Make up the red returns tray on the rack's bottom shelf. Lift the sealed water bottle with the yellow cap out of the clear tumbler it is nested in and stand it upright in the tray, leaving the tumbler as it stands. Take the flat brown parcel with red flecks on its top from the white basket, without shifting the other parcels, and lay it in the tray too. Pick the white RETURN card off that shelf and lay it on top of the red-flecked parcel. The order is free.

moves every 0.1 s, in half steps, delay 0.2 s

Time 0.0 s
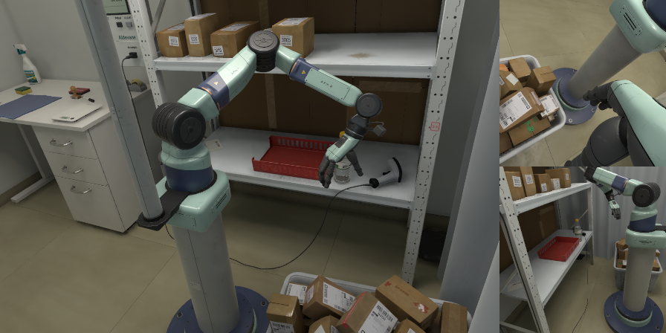C531 R557660492511599493403509475096t515488623i521606624m504606625r487607622l472604602e503571553

hold
R499502506497496500500
R501504514494488499500
R503508526490476497500
R505510535486468496500
R504510540483462495500
R504512543482460494500
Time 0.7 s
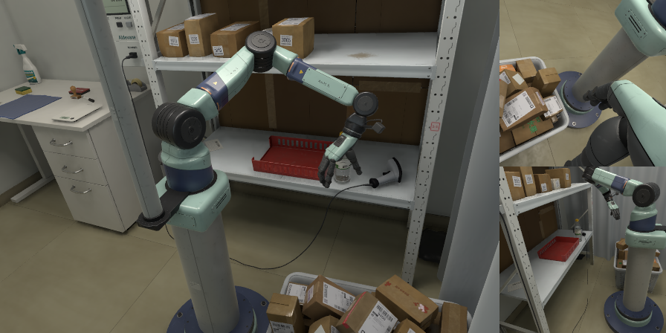C531 R557661496513599490407509463096t515488623i521606624m504606625r487607622l472604602e498572558

R504512543484458492500
R505512545483458491500
R505512545484460490500
R505512545484460490500
R502514544486460488500
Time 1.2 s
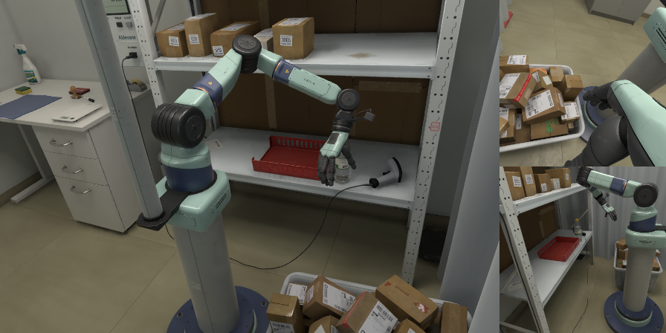C531 R559664506524596483425507434096t515488623i521606624m504606625r487607622l472604602e485576569

R503514549487458487500
R503516549489458486500
R504516550489460486500
R503516552490460485500
R502516554491460482500
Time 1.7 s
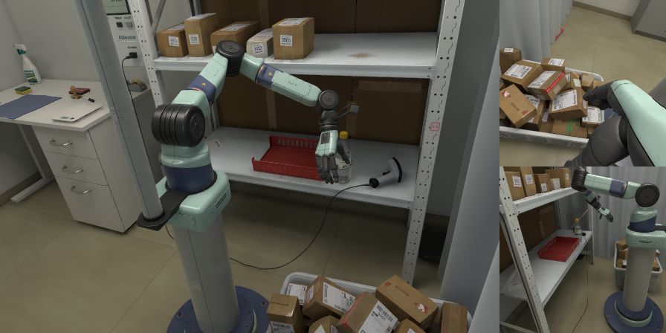C531 R560667516539591483451505413096t515488623i521606624m504606625r487607622l472604602e469581578

R501516553492458483500
R502518554492458483500
R504518556493458482500
R503520559495460481500
R505520560498460481500
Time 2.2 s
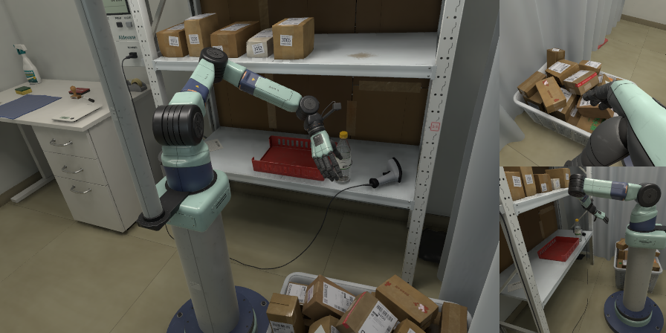C531 R561671529555584493482504402096t515488623i521606624m504606625r487607622l472604602e453587583

R505520560499460483500
R505520560499460483500
R503520562501460482500
R504522563501458482500
R505522565503458482500
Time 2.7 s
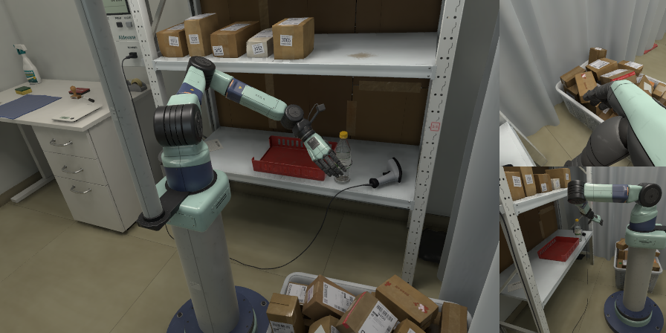C531 R563675544565575512515502401096t515488623i521606624m504606625r487607622l472604602e441594585

R507522563503458482500
R507522563506460482500
R507522563506460482500
R507520563508460484500
R507518553507464487500
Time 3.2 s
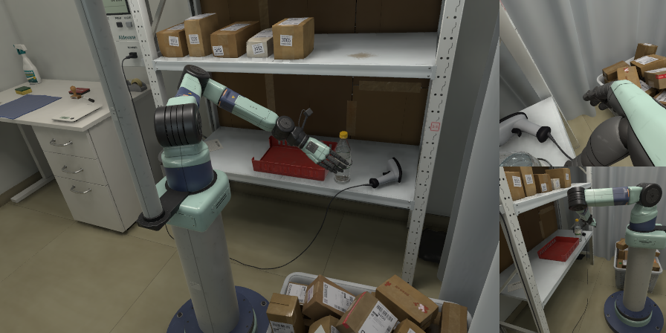C531 R565680560568564536546501411096t515488623i521606624m504606625r487607622l472604602e435601586

R505516542507470489500
R503510526505482493500
R501504514
hold
R500500500500500500500
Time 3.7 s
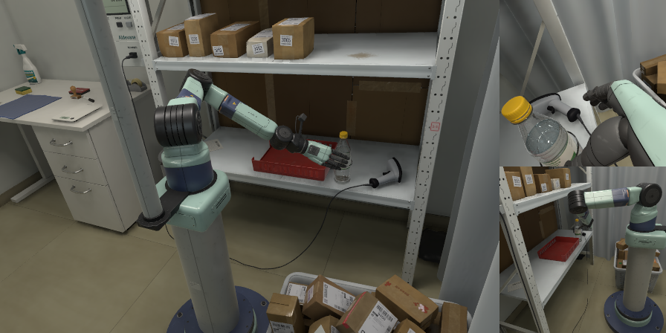C531 R566683569563557552563500422096t515488623i521606624m504606625r487607622l472604602e437604586

hold
Rt500501500i500499500m500499500r500499500l500499500
R505506509500498500500t500504501i500498501r500498500l500499501
R512512521t500515504i500491503m500493501r500496500l500498501
R522518534500498500500t500502501i500497501m500496500
R530518540500498500500t500499500m500499500r500499500l500501500
R537514540t500498500i500501500r500497500l500497502
